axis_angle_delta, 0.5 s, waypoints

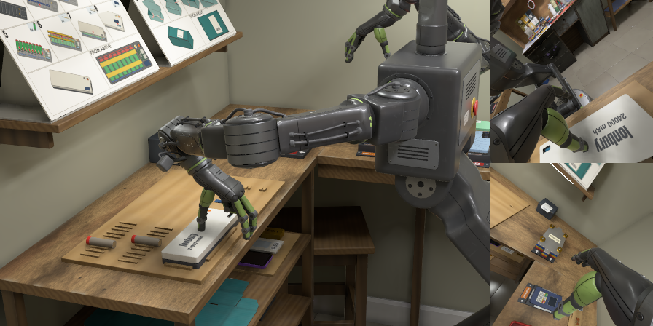R 267 -380 267, 0 0 -100, 100 0 0, 96, tips 15 -12 123, 21 106 124, 4 106 125, -13 107 122, -28 104 102. L 361 336 48, 0 1 -100, 100 8 0, 91, tips 15 6 124, 24 -100 125, 7 -99 126, -10 -40 66, -22 -39 59. Base. Camera -307 1585 721, 41 -84 -35, -90 -43 -3

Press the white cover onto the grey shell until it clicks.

right position: -0.2 -0.1 0.0; rotation: 0.79 0.60 -0.07 0.1
left position: -0.3 -0.1 -1.5; rotation: 0.33 -0.94 -0.08 0.1; gripper: 9.0; thumb: 0.0 0.0 0.0; index: 0.0 0.0 0.0; middle: 0.0 0.0 0.0; ring: 0.0 0.0 0.0; little: 0.0 0.0 0.0
